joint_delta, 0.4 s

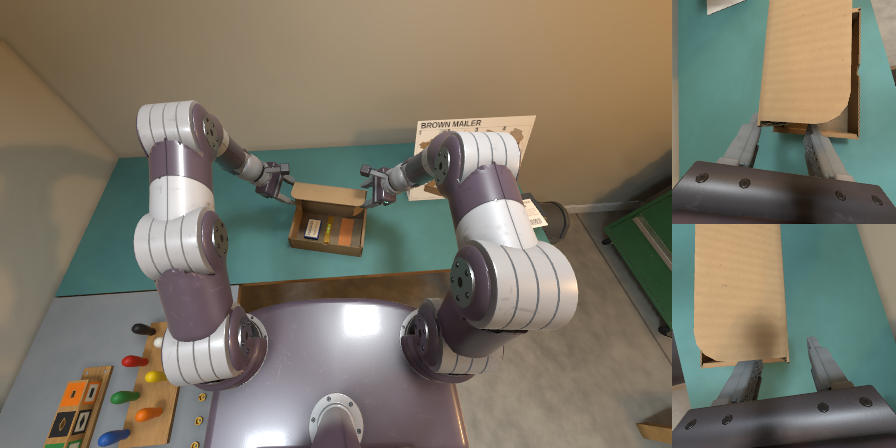R joints 3 11 63 72 65 31 30, 501 -107 957, 31 44 -84, 95 -7 31, 56. L joints 7 46 11 93 58 40 14, 525 125 948, 15 -53 -84, -91 25 -32, 52. Torso joints 766. Base. Head -2 60. Camera 10 -1 1626, 50 -1 -86, -3 -100 0

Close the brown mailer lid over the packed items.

R490404681472667471316492 L527466619531697459173494 B500500500 E500499
